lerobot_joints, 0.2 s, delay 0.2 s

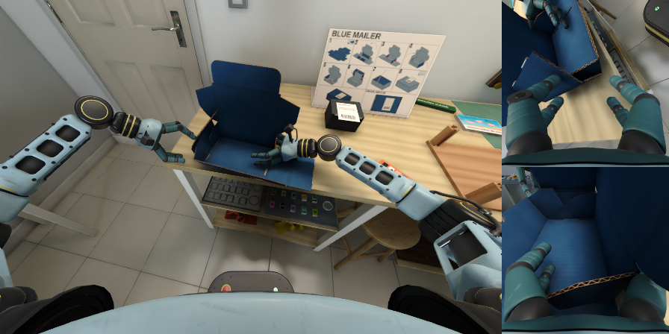R joints 45 46 -59 95 116 -33 28, 541 -37 829, 32 89 -33, 94 -34 1, 95, tips 19 -56 131, 19 56 131, -19 57 131, -19 -56 131. L joints 46 64 -41 99 111 -70 -28, 502 212 877, 17 -71 -68, -58 49 -66, 67, tips 18 41 131, 19 -42 131, -19 -42 131, -19 42 131. Torso joints 575. Base. Head 0 53. Camera 124 0 1267, 60 0 -80, 0 -100 0
{"right_j1.pos": 44.9, "right_j2.pos": 45.9, "right_j3.pos": -59.4, "right_j4.pos": 95.3, "right_j5.pos": 116.1, "right_j6.pos": -32.8, "right_j7.pos": 28.2, "right_grip.pos": 85, "right_thumb_x.pos": 18.5, "right_thumb_y.pos": -55.6, "right_thumb_z.pos": 131.0, "right_index_x.pos": 18.6, "right_index_y.pos": 55.8, "right_index_z.pos": 131.0, "right_middle_x.pos": -18.6, "right_middle_y.pos": 56.5, "right_middle_z.pos": 131.4, "right_ring_x.pos": -18.6, "right_ring_y.pos": -56.4, "right_ring_z.pos": 131.0, "left_j1.pos": 45.6, "left_j2.pos": 64.3, "left_j3.pos": -41.2, "left_j4.pos": 99.2, "left_j5.pos": 110.9, "left_j6.pos": -70.1, "left_j7.pos": -28.0, "left_grip.pos": 60, "left_thumb_x.pos": 18.4, "left_thumb_y.pos": 41.5, "left_thumb_z.pos": 131.4, "left_index_x.pos": 18.6, "left_index_y.pos": -42.2, "left_index_z.pos": 130.9, "left_middle_x.pos": -18.6, "left_middle_y.pos": -42.0, "left_middle_z.pos": 130.7, "left_ring_x.pos": -18.6, "left_ring_y.pos": 42.2, "left_ring_z.pos": 131.0, "t1.pos": 574.6, "forward.pos": 0.0, "left.pos": 0.0, "turn_left.pos": 0.0, "pan.pos": 0.0, "tilt.pos": 52.9}

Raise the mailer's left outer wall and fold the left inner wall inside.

{"right_j1.pos": 44.6, "right_j2.pos": 45.6, "right_j3.pos": -60.2, "right_j4.pos": 95.2, "right_j5.pos": 114.0, "right_j6.pos": -31.2, "right_j7.pos": 27.1, "right_grip.pos": 85, "right_thumb_x.pos": 18.5, "right_thumb_y.pos": -56.2, "right_thumb_z.pos": 130.8, "right_index_x.pos": 18.6, "right_index_y.pos": 55.6, "right_index_z.pos": 131.8, "right_middle_x.pos": -18.6, "right_middle_y.pos": 56.5, "right_middle_z.pos": 131.4, "right_ring_x.pos": -18.6, "right_ring_y.pos": -42.6, "right_ring_z.pos": 133.0, "left_j1.pos": 33.7, "left_j2.pos": 75.1, "left_j3.pos": -38.6, "left_j4.pos": 112.3, "left_j5.pos": 113.0, "left_j6.pos": -47.1, "left_j7.pos": -16.5, "left_grip.pos": 61, "left_thumb_x.pos": 18.4, "left_thumb_y.pos": 41.7, "left_thumb_z.pos": 131.4, "left_index_x.pos": 18.6, "left_index_y.pos": -42.1, "left_index_z.pos": 130.9, "left_middle_x.pos": -18.6, "left_middle_y.pos": -42.0, "left_middle_z.pos": 130.6, "left_ring_x.pos": -18.6, "left_ring_y.pos": 41.9, "left_ring_z.pos": 131.0, "t1.pos": 573.9, "forward.pos": -0.1, "left.pos": 0.0, "turn_left.pos": 0.0, "pan.pos": 0.0, "tilt.pos": 52.9}
